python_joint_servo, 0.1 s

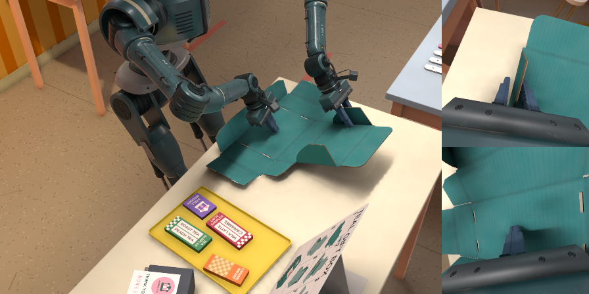R joints 77 22 -113 109 -139 55 -72, 409 6 18, 35 29 -89, 3 -96 -29, 0. L joints 90 20 -120 81 49 -49 85, 626 101 76, 63 0 -78, -4 -100 -4, 24. Torso joints 378. Base. Camera 1030 -1201 1179, -42 61 -68, 84 55 -3
right.servo_j([1.350, 0.390, -1.977, 1.910, -2.419, 0.961, -1.259])
right.gripper.move(0.000)
left.servo_j([1.577, 0.344, -2.100, 1.421, 0.850, -0.857, 1.481])
left.gripper.move(0.024)
torso.move(0.378)
base.move(0.000, 0.000, 0.000)

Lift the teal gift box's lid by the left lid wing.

right.servo_j([1.343, 0.394, -1.979, 1.904, -2.420, 0.950, -1.261])
left.servo_j([1.573, 0.341, -2.100, 1.413, 0.849, -0.854, 1.480])
